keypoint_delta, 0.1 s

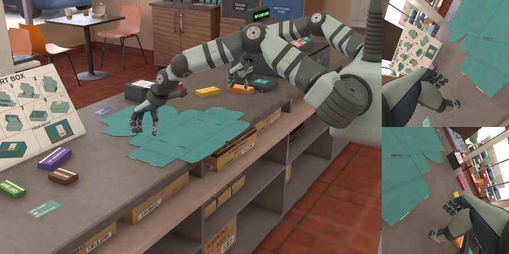R 200 604 1871, 18 98 9, -81 10 57, 57, tips 13 5 105, 18 74 105, 3 75 105, -10 75 102. L -151 579 1333, -2 98 -17, 82 -8 -57, 49, tips 13 -11 105, 18 -71 106, 4 -74 105, -10 -76 102. Base. Camera 1654, -1 39 92, 100 2 0

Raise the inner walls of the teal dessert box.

R500526501503499499496499504t500499500i500500500m500499500r500500500 L486523518504500492490501502t500507499i500497499m500499500r500500500 B500500500
